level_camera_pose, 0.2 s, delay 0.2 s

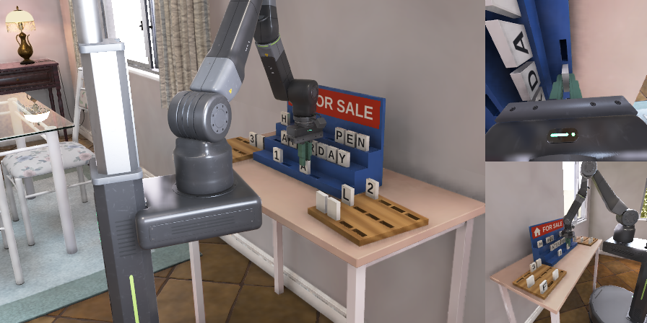R 173 544 1549, 0 100 0, -85 0 -53, 11. Base. Camera 1391, -2 33 94, 100 5 0
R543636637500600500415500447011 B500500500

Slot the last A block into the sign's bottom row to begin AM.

R543636637500600500415500447034
